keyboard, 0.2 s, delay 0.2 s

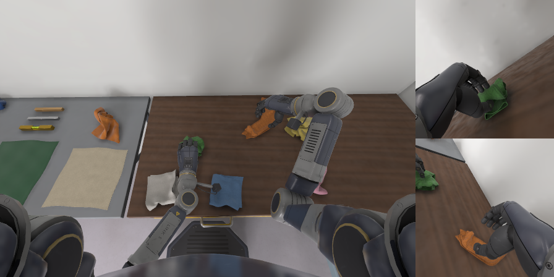R 218 507 409, -10 99 12, -64 -15 75, 45, tips 15 17 125, 21 77 125, 4 77 125, -12 77 122, -28 79 110. L -58 630 349, -1 69 72, 1 72 -69, 25, tips 15 -27 124, 21 -67 125, 4 -66 125, -13 -67 122, -28 -69 109. Base. Head 0 57. Camera 1470, 0 84 54, 100 0 0

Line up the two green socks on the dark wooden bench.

R> x1 L> a1 r2 s6 k3 x1
